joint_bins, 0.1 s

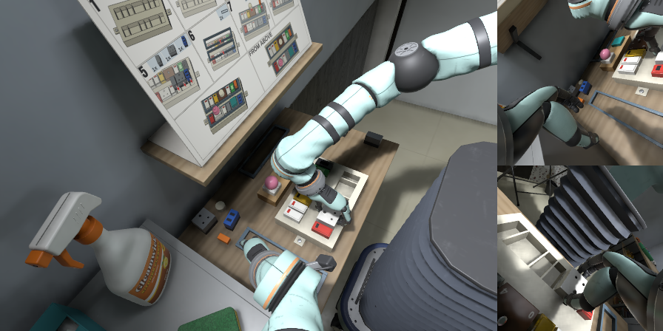R joints 73 -3 -81 47 139 -108 -86, 344 92 54, 0 1 -100, -100 0 0, 38, tips 13 13 104, 18 64 105, 3 64 105. L joints 52 87 -80 125 42 -40 73, 404 294 121, 0 0 -100, -94 34 0, 50, tips 13 -8 104, 17 -71 106, 4 -71 105. Torso joints 291. Base. Camera 269 409 671, 43 -44 -79, -82 -56 -14

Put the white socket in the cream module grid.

127 127 128 125 127 128 127 74 128 128 128 128 128 128 128 128 128 128 128 128 128 128 128 128 158 128 128 128 128 128 128 128 128 128 128 128 128 128
